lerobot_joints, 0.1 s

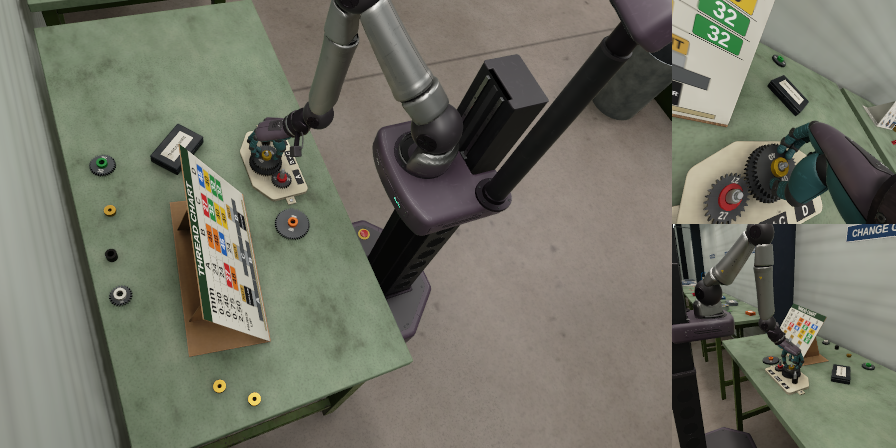R joints 53 49 10 130 -3 -35 -12, 360 -236 63, 0 0 -100, 83 -56 -1, 36, tips 14 21 124, 24 72 125, 5 72 125, -10 41 58, -22 40 53. Torso joints 825. Base. Camera 717 567 1335, -32 -37 -87, -91 36 18
{"j1.pos": 52.6, "j2.pos": 49.4, "j3.pos": 9.6, "j4.pos": 130.0, "j5.pos": -2.7, "j6.pos": -34.7, "j7.pos": -12.0, "grip.pos": 37, "thumb_x.pos": 14.4, "thumb_y.pos": 21.1, "thumb_z.pos": 124.1, "index_x.pos": 24.2, "index_y.pos": 71.8, "index_z.pos": 125.1, "middle_x.pos": 5.5, "middle_y.pos": 71.7, "middle_z.pos": 125.1, "ring_x.pos": -9.8, "ring_y.pos": 40.8, "ring_z.pos": 58.3, "little_x.pos": -21.6, "little_y.pos": 40.3, "little_z.pos": 53.4, "t1.pos": 824.8, "forward.pos": 0.0, "left.pos": 0.0, "turn_left.pos": 0.0}

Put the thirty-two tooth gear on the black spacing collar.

{"j1.pos": 52.5, "j2.pos": 48.7, "j3.pos": 9.6, "j4.pos": 130.2, "j5.pos": -2.6, "j6.pos": -34.3, "j7.pos": -12.0, "grip.pos": 41, "thumb_x.pos": 14.9, "thumb_y.pos": 17.5, "thumb_z.pos": 124.2, "index_x.pos": 24.2, "index_y.pos": 75.4, "index_z.pos": 125.0, "middle_x.pos": 5.7, "middle_y.pos": 75.5, "middle_z.pos": 125.2, "ring_x.pos": -9.9, "ring_y.pos": 40.6, "ring_z.pos": 61.8, "little_x.pos": -21.3, "little_y.pos": 39.0, "little_z.pos": 57.1, "t1.pos": 824.9, "forward.pos": -0.2, "left.pos": 0.3, "turn_left.pos": 0.0}
